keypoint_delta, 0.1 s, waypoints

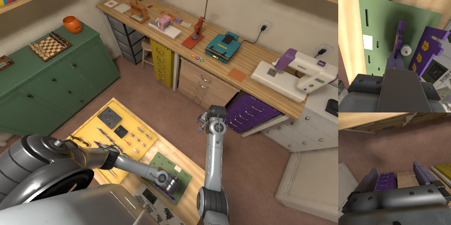R 223 743 237, 0 100 0, -78 0 63, 94. L 13 963 -81, 0 100 0, -57 0 -82, 5. Base. Head 39 66. Camera 1054, 0 91 41, 100 0 0

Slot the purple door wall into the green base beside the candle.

R500500500 L500501500492500490507500511 B500500500
